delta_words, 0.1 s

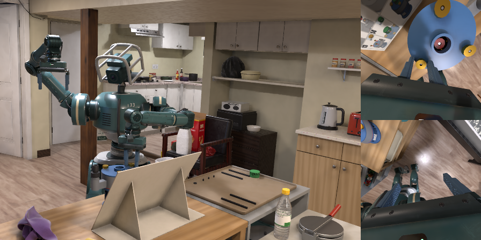R -584 185 1695, 0 100 0, -100 0 -8, 110. L -186 478 1501, 0 100 0, -98 0 20, 35. Base. Camera 652, 1 18 98, 100 -5 0

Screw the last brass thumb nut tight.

L ccw 9
